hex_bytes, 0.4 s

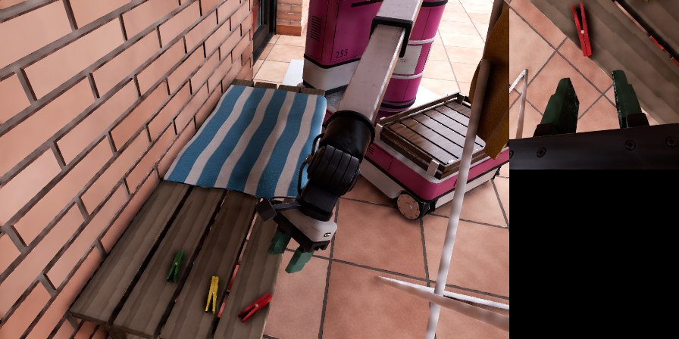R 59 542 392, -40 86 -32, -60 2 80, 40. Camera 623, 0 65 76, 100 0 0

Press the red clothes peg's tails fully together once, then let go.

8617BE86D7FC80378B93E
